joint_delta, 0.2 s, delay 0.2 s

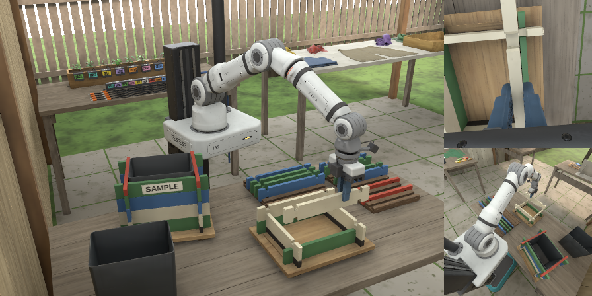R joints -4 56 64 0 60 -76, 751 45 206, 0 0 -100, 98 -18 0, 11. Torso joints 597. Base. Camera 1488 -856 880, -77 49 -41, 55 83 -3

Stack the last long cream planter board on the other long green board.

R506516468498514495489 B500500500
